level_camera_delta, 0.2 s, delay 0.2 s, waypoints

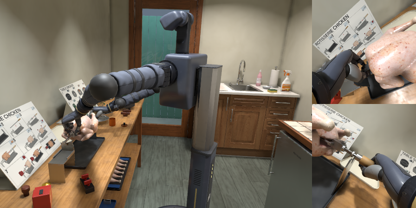R -405 511 1343, -49 84 -25, -85 -52 -9, 0, tips 39 75 92, 20 37 70, 6 36 68, -9 33 62, -21 32 59. L -402 456 1028, -1 100 8, 100 2 -5, 7, tips 15 -31 124, 15 -61 125, 7 -45 63, -10 -43 56, -22 -42 51. Base. Camera 613, 1 27 96, 100 -4 0

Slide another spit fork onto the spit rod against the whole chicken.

R502500495487500499500t497511488i502502496m501504496r500503496l502503497 L501505498500500500493t505462481i508538479m500501501r500500500l501500500 B500500500
